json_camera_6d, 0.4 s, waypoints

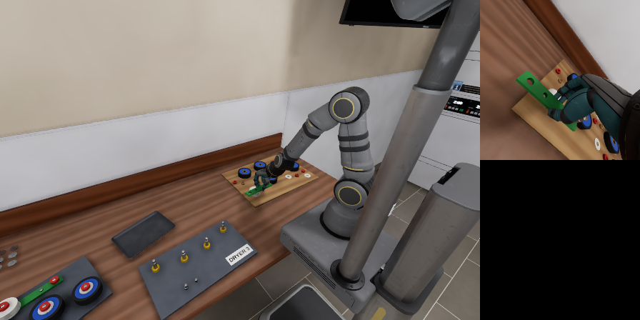R 93 124 1026, -3 85 52, -59 -44 68, 21, tips 13 23 104, 18 56 105, 4 57 105. Base. Camera 1540, 3 -86 -51
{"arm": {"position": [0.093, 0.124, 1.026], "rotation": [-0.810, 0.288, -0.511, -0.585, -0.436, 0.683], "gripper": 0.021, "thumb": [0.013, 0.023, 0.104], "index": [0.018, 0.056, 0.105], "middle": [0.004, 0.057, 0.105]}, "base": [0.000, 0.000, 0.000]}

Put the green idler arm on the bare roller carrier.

{"arm": {"position": [-0.020, 0.180, 0.914], "rotation": [-0.800, 0.293, -0.524, -0.600, -0.428, 0.676], "gripper": 0.006, "thumb": [0.015, 0.042, 0.098], "index": [0.017, 0.042, 0.100], "middle": [0.004, 0.052, 0.104]}, "base": [0.000, 0.000, 0.000]}
